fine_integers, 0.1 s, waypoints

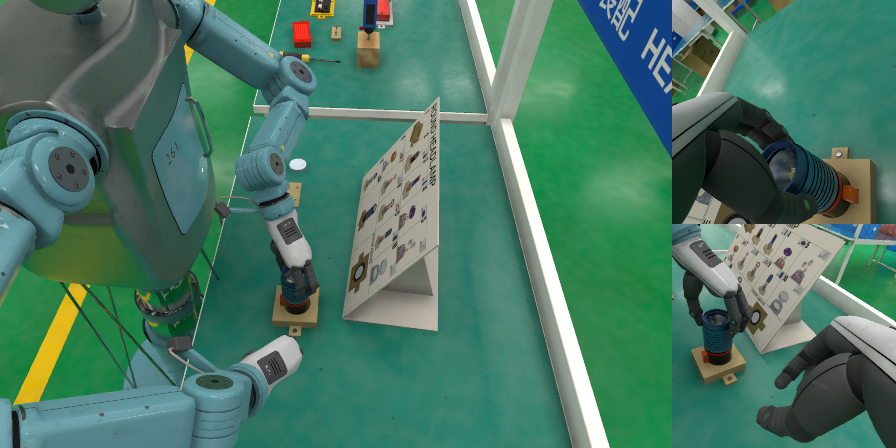R 301 -308 182, -27 40 -88, 83 56 0, 12, tips 16 28 124, 15 66 125, 6 43 74. L 320 -103 109, 1 0 -100, -64 77 -1, 47, tips 16 -16 124, 24 -78 125, 6 -79 125. Base. Camera 414 -670 904, -2 67 -75, 100 4 1
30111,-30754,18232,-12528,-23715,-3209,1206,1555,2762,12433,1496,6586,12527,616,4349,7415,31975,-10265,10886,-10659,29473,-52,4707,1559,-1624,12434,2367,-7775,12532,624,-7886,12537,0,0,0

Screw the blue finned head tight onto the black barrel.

30107,-30738,18277,-12518,-23867,-3210,1238,1576,2762,12386,1472,6572,12525,660,4402,7428,32011,-10249,10871,1564,31430,-97,3260,1558,-2918,12246,2286,-7029,12453,578,-7202,12363,-33,9,0
